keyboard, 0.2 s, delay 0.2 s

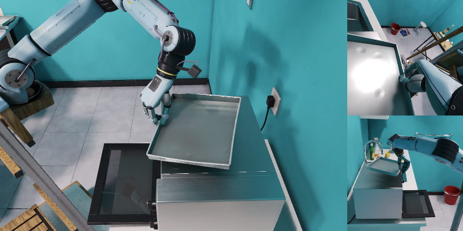R -38 579 673, 17 98 5, -81 17 -57, 0, tips 29 54 119, 24 64 125, 4 43 121, -13 52 122, -27 54 109. Camera 893, -1 64 77, 100 1 0

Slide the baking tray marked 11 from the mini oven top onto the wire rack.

> d7 f15 w3 k1 q3 j2 thumb -2 -1 0 index 0 0 -2 middle 0 1 1
